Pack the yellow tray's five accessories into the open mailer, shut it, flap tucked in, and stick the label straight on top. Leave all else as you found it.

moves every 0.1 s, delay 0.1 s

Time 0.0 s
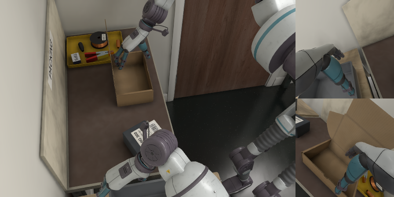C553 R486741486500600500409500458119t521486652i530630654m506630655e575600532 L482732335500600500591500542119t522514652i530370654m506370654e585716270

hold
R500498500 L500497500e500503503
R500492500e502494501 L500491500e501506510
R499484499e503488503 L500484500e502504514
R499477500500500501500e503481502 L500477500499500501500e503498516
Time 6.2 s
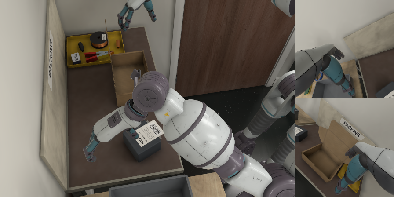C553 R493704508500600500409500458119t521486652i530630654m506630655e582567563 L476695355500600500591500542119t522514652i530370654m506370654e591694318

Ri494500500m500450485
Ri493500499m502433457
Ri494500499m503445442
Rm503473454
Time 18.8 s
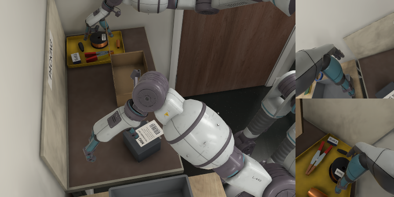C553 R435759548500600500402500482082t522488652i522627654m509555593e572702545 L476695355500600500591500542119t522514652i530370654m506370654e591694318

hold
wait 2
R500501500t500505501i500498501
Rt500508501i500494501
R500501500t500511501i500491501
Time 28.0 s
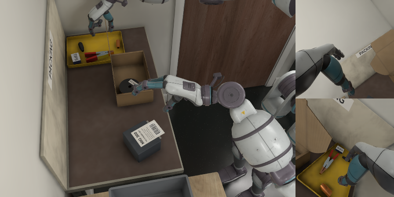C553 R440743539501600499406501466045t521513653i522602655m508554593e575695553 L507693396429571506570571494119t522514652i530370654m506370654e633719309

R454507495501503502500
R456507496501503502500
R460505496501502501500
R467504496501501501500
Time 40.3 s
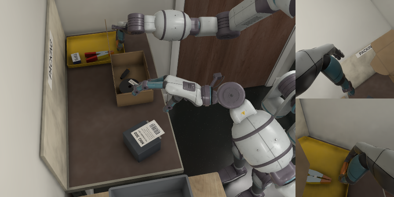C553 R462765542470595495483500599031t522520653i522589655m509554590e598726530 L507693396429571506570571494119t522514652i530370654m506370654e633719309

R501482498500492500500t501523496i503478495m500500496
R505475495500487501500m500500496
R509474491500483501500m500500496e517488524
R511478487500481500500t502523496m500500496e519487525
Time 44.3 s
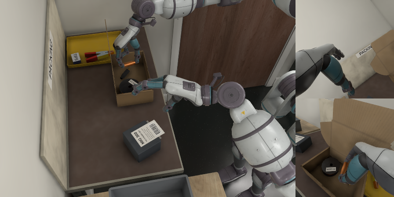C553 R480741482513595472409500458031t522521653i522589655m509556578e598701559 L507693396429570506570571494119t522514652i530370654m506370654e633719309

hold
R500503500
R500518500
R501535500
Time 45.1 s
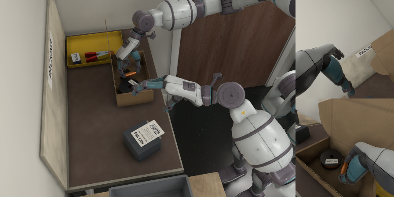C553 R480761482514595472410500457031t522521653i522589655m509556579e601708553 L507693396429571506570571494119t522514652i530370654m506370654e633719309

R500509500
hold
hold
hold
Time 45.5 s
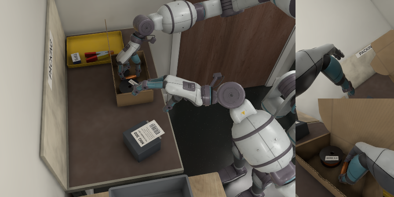C553 R480765482513595472410500457031t522521653i522589655m509556578e602710551 L507693396429571506570571494119t522514652i530370654m506370654e633719309

R500501500t502517498i502484497
Rt501506499i501494499
R500501500t500499500i500501500
R500498500
R500488500t500499500
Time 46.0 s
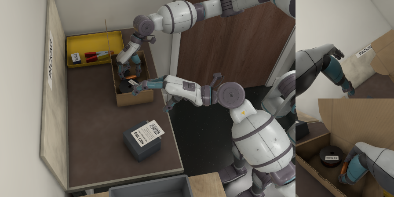C553 R480765482513595472410500457033t523520653i522590655m509556578e602710551 L507693396429571506570571494119t522514652i530370654m506370654e633719309

R500475500i500501500
R500460500t500497500i500502500
R500450500t500494500i500509500m500499504
R500446501501496501500t499491500i499512500m500500507
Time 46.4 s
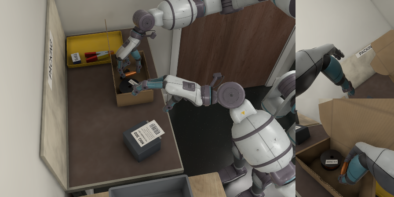C553 R480755483513595472409500458035t522518653i522592655m509556578e601707554 L507693396429571506570571494119t522514652i530370654m506370654e633719309

R501449506501493501500t499490500i499513500m500501509
R503459522501492502500t499490500i500511500m500500508e498480516
R506470538501492502500i500508500m500500506e508483516
R508479547501492501500t500497500m500499505e512485515
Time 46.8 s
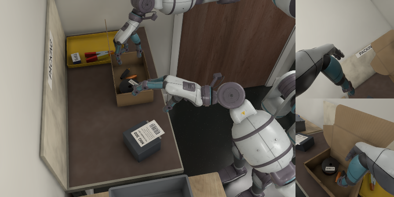C553 R481734487512596475413498451053t522507653i521606655m509556588e598698561 L507693396429571506570571494119t522514652i530370654m506370654e633719309

R509482550501493501500
R509485551502493501500
R507485551502493501500
R502483550502493502500
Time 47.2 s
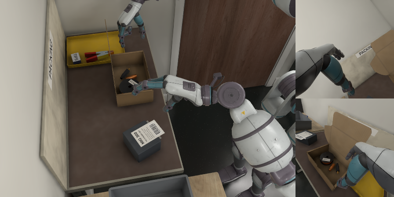C553 R484726508512597478419497442058t521504653i521611655m509555592e604693567 L507693396429571506570571494119t522514652i530370654m506370654e633719309

R494481547502492502500
R478478535502492501500
R463476521502493501500
R453478508502494501500
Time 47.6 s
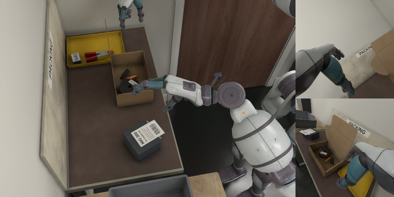C553 R481717526511598481426496433058t521504653i521611655m509555592e601687570 L507693396429570506570571494119t522514652i530370654m506370654e633719309

R451481500502494502500e451464500
R458490497502494502500e458463500
R467499496502494502500e467473497
R472506496502494503500
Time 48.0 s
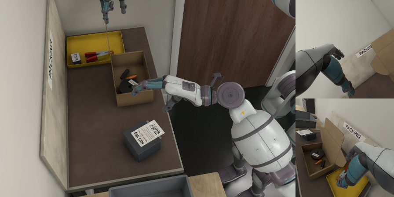C553 R462709528511598485433496426058t521504653i521611655m509555592e581671570 L506693396429570506570571494119t522514652i530370654m506370654e633719309

R473515495502492504500
R475524494503489504500
R477535492504487504500
R477541490504485505500
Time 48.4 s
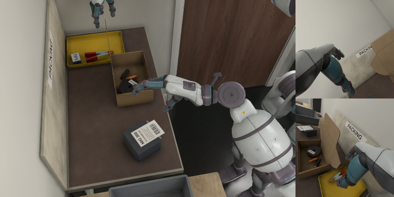C553 R451716526509599490443497418058t521504653i521611655m509555592e568670564 L507693396429570506570571494119t522514652i530370654m506370654e633719309

R478546490504484505500
R480549490504484505500
R484547492504485505500
R491540495504488504500
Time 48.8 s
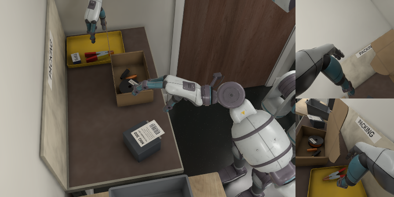C553 R441735522504600496464498407058t521504653i521611655m509555592e555678549 L507693396429571506570571494119t522514652i530370654m506370654e633719309

R497529498503492503500
R499514500
R500504501501499501500
hold
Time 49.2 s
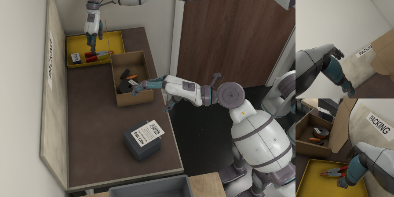C553 R438747521500600500477500403058t521504653i521611655m509555592e550682541 L507693396429571506570571494119t522514652i530370654m506370654e633719309

hold
R501514500t500503500i500499500
R501527501500499500500t500506500i500495500
R501534501t500509500i500492500
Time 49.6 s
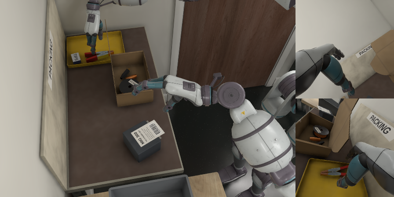C553 R438749521500600500477500403058t521505653i521611655m509555592e550683541 L507693396429570506570571494119t522514652i530370654m506370654e633719309

R499531501500499500500t500511500i500490500
R500525500t500511500i500489500
R500518500t500510500i501489500
R500509500t500509500i501489500
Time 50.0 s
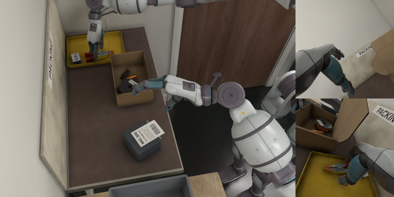C553 R438762521500600499479500402041t522516653i521600655m509555592e547686535 L507693396429571506570571494119t522514652i530370654m506370654e633719309

Rt500509500i501489500
Rt500509500
Rt500510500i500502500
Rt500510500
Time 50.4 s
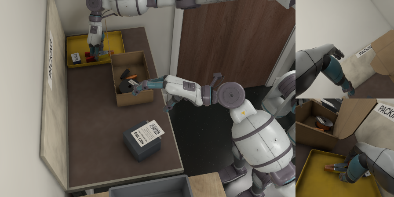C553 R438765521500600500478500402024t521527654i522588655m509555592e547687534 L507693396429571506570571494119t522514652i530370654m506370654e633719309

Rt501509498i502485497m500500499
Rt502517495i504473494m500499496
R500499500t501509496i502480496
R501490501500501500500t501514496i502485497m500500496
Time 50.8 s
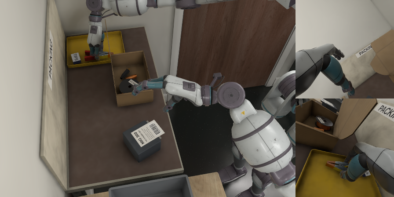C553 R438765521500600500478500402016t522533653i523583654m509554591e547687534 L507693396429571506570571494119t522514652i530370654m506370654e633719309

R504482504500502500500t501516496m500500496e510494517
R514483513500505500500t501517496i502485497m500500496e523493531
R525490522500508500500t501519495i502483495m500500496e536495540
R531496524499510500500t501521494i503479494m500500496e542496541
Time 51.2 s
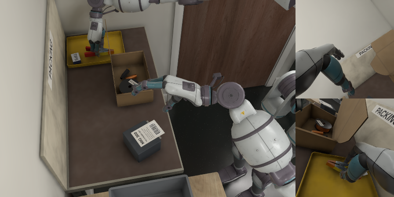C553 R441759523500600501475501403015t522533653i523583655m509554586e552685541 L506693396429570506570571494119t522514652i530370654m506370654e633719309

R530498520499510500500t502525493i504475492m500500496e541495537
R530501517499509500500t502528491i505472491m500500496e538493533
R531499510500506500500t502531490i505469489m500501497e537492530
R531489502500503500500t503532489i506468488e537496524
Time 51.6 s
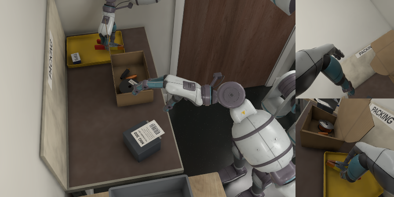C553 R454759532500600500461500408014t522533653i523582655m509554581e569683557 L507693396430571506570571494119t522514652i530370654m506370654e633719309

R534484496m500501499e537505517
R537480490m500501499e540516510
R538475486e542511511
R539473482499501500500
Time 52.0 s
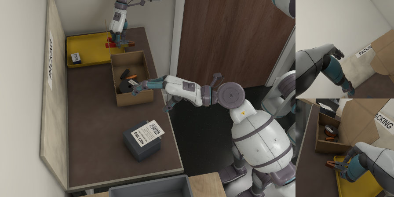C553 R468753531500600501459500409014t522534652i527582655m509555579e585684566 L507693396429571506570571494119t522514652i530370654m506370654e633719309

R537472478
R531478469500502499500
R520482460500503499500
R506491453499505499500t505531489i501467487
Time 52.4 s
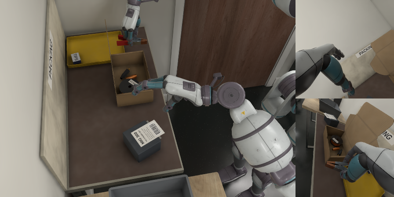C553 R484742522499600501457500410015t522534652i528582655m509556578e601684571 L507693396429570506570571494119t522514652i530370654m506370654e633719309

R494498450499506499500
R487502450499507499500
R486502451499507500500
R488502458499506501500i505468488
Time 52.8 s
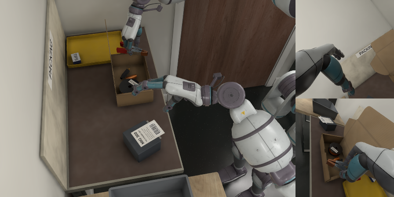C553 R483740501500600500449501414015t524534653i523582655m509556578e596685569 L507693396429571506570571494119t522514652i530370654m506370654e633719309

R491501467500504501500
R494501481500503500500
R497500493
R499500499499500501500
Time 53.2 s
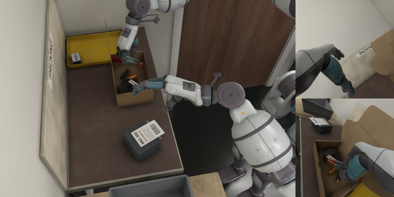C553 R480741487500600501443501418015t524534653i523582655m509556578e589687566 L507693396429571506570571494119t522514652i530370654m506370654e633719309

hold
hold
R502513500
R504528500
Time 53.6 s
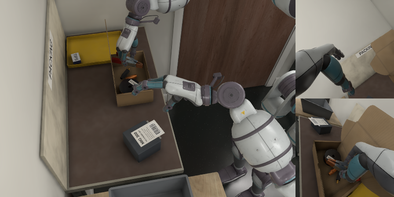C553 R479741486500600500443500418015t524534653i523582655m509556578e589688565 L507693396429571506570571494119t522514652i530370654m506370654e633719309

R503538500
R501536500
R500527500
R501516500
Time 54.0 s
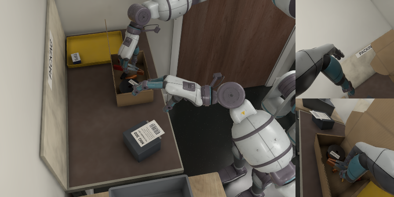C553 R480755486500600500443500418015t524534653i523582655m509556578e592693562 L507693396429571506570571494119t522514652i530370654m506370654e633719309

R500506500
Rt501531489i506468488
hold
hold
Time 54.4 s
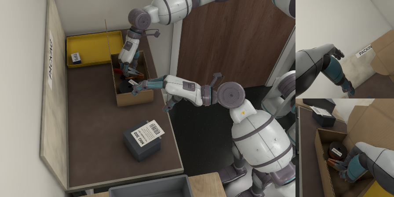C553 R480759486500600500443500418015t524534653i523582655m509556578e592695561 L507693396429571506570571494119t522514652i530370654m506370654e633719309

R500501500t500516496i502483495
R500502500t501500500i498500500
Rt500499500
R500498500i499501500
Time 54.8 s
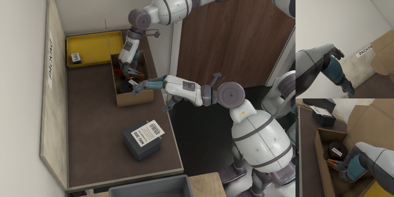C553 R480760486500600500443500418016t523533653i523583655m509556578e592696561 L507693396429571506570571494119t522514652i530370654m506370654e633719309

R500487500t500500499
R500474501t500499500i500501500
R500460504500502500500t500496500i499504499m500500501
R501455510500504499500t499492501i499508500m500499506
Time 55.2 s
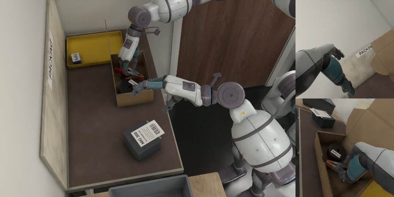C553 R480754486499600500443500418018t524532652i523584655m509556578e592693563 L507693396429571506570571494119t522514652i530370654m506370654e633719309

R501465528500506499500t498490501i499510500m500500507
R501480545500508500500t498489500i499511500m500500507
R501487555500509500500t499488500i500511500m500500507
R501487556500509500500t499488500i500511500m500499506
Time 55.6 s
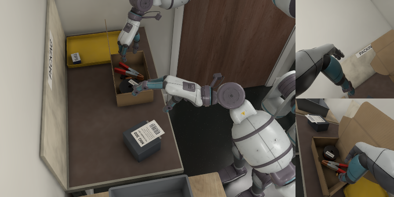C553 R481740498500600500436500423033t522522653i521595655m509556585e596686569 L507693396429571506570571494119t522514652i530370654m506370654e633719309

R500487555500508499500t500488500i500511500m499499506
R499488554500508499500t500491500i500509500
R495489554501510500500
R488491551501510500500
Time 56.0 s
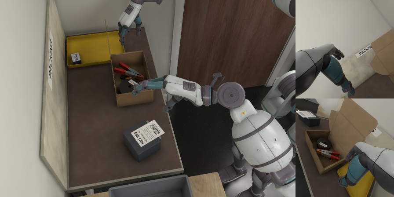C553 R481734521500600499427499432053t522508653i521608655m508554592e605684572 L507693396429571506570571494119t522514652i530370654m506370654e633719309

R471497536501507500500
R455503518
R450507503501501500500
R452509496e455482494
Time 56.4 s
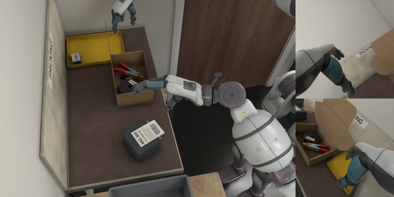C553 R470732537500600499420500439056t522506653i521611655m508554593e599681572 L507693396429570506570571494119t522514652i530370654m506370654e633719309

R457508493e458484492
R462506495
R464506495500501501500
R464507493
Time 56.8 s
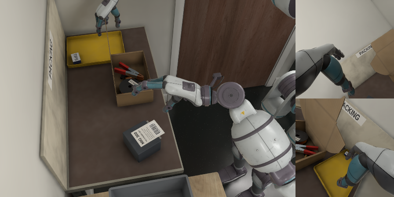C553 R451736535501600500420501440056t522506653i521611655m508554593e581676568 L507693396429571506570571494119t522514652i530370654m506370654e633719309

R464508491
R464509490
R463507486e466514466
R462507479e464518459
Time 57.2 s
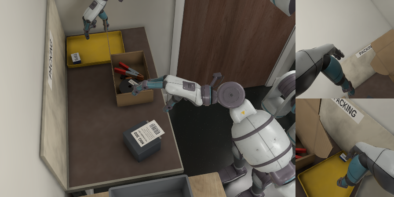C553 R436739532501600499420500440056t522506653i521611655m508554593e566679558 L507693396429571506570571494119t522514652i530370654m506370654e633719309

R461507472e462519452
R461508465e461513451
R462507462
R472514470
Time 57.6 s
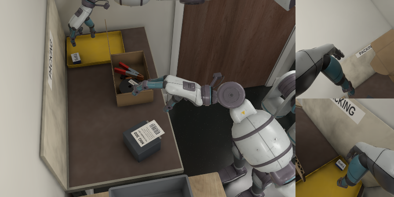C553 R420741521501600499420500440056t522506653i521611655m508554593e550686538 L507693396429571506570571494119t522514652i530370654m506370654e633719309

R484520482
R494513492
R498503498
hold
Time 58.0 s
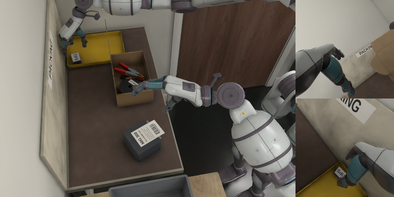C553 R411747512500600500420500440056t522506653i521611655m508554593e542686527 L507693396429571506570571494119t522514652i530370654m506370654e633719309

hold
hold
R500503500t500501500i500501500
R500514501498502502500t500505500i500498500
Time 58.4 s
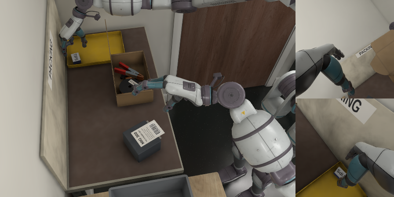C553 R411747512500600500420500440056t522506653i521611655m508554593e542687527 L507693396429571506570571494119t522514652i530370654m506370654e633719309

R499526502497503504500t500508500i500494500
R499533502497503504500t500510500i500491500
R499531501498502503500t500511500i500490500
R500526499t500510500i500489500
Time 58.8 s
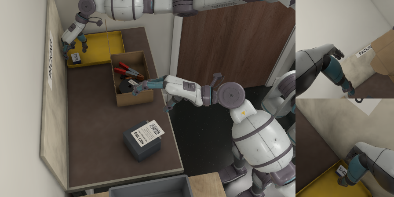C553 R411756512496600497418495443047t522513653i521606655m508554593e543690525 L507693396429571506570571494119t522514652i530370654m506370654e633719309

R500518500t500509500i500489500
R500509500t500509500i501489500
Rt500509500i501489500
Rt500509500i501488500
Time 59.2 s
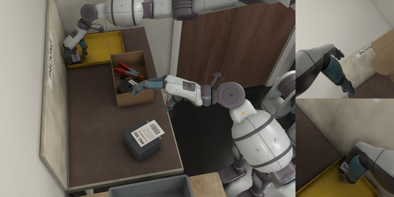C553 R411764512495600496418493444030t522523653i522593655m508554593e543692522 L507693396429570506570571494119t522514652i530370654m506370654e633719309

Rt500510500i500494500
Rt500500499i500498499
R499502500t500507498i501491498m500500498
R500493500500498501500t501515496i502483495m501499496
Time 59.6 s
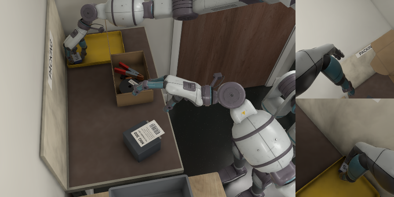C553 R411764512495600496418494444022t521528654i522586655m508554593e543692522 L507693396429571506570571494119t522514652i530370654m506370654e633719309

R502481501500497501500t502521495i503479494
R512467506500496500500m500500496
R524461513500496499500t502522495i503480495m500500496
R535470519500497499500m500500496
